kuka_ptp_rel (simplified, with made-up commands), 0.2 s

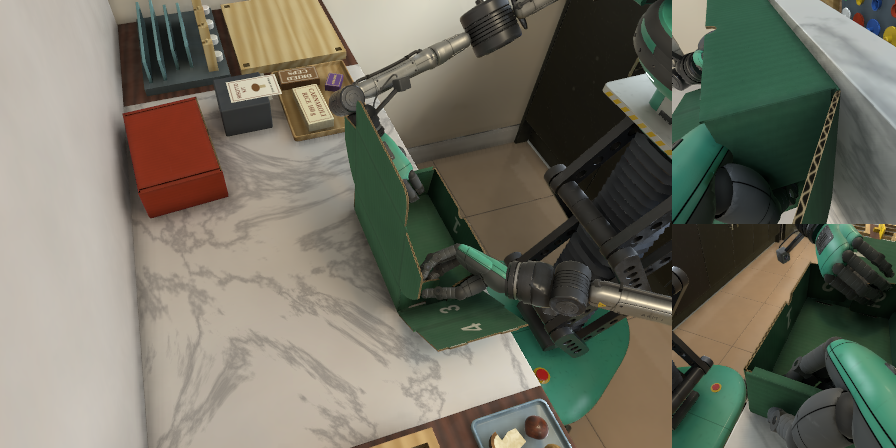R joints 50 19 -42 49 86 -100 -64, 441 -127 32, -51 -1 -86, -3 100 0, 4, tips 17 41 122, 20 59 124, 4 59 123, -12 61 120, -27 60 108. L joints 19 46 -47 101 44 -10 -72, 519 110 44, 90 -2 -45, 1 100 -3, 0, tips 16 -42 122, 21 -55 125, 4 -55 124, -13 -55 122, -28 -53 109. Torso joints 356. Base. Camera 795 482 779, -18 -59 -79, -96 29 0

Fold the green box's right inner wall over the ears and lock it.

R: PTP_REL {A1 -0.25, A2 0.26, A3 0.07, A4 0.60, A5 0.07, A6 0.00, A7 0.21}
R: GRIP(0.0)
L: PTP_REL {A1 0.22, A2 0.27, A3 0.70, A4 1.40, A5 0.19, A6 -2.28, A7 0.69}
L: SET_thumb({thumb_x -1.0, thumb_y 8.1, thumb_z 3.0})
L: SET_index({index_x 0.9, index_y -5.5, index_z 1.9})
L: SET_middle({middle_x -0.1, middle_y -3.1, middle_z 0.9})
L: SET_ring({ring_x -0.2, ring_y -3.0, ring_z 1.0})
L: SET_little({little_x -0.1, little_y -1.6, little_z 0.0})
